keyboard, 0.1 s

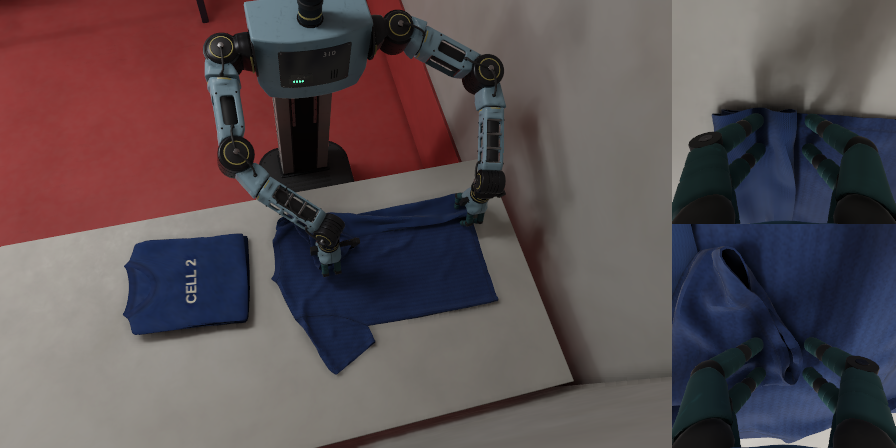R 43 1340 415, 2 99 -10, 23 -10 -97, 42, tips 19 -29 131, 19 29 131, -19 29 131, -19 -29 131. L 490 1341 591, 0 100 0, 23 0 -97, 42, tips 19 29 131, 19 -29 131, -19 -29 131, -19 29 131. Base. Camera 1362, 5 93 38, 100 -5 0

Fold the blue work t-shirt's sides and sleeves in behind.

R> x9 thumb 0 3 0 index 0 -3 0 middle 0 -2 0 ring 0 3 0 L> x9 thumb 0 -3 0 index 0 3 0 middle 0 3 0 ring 0 -3 0
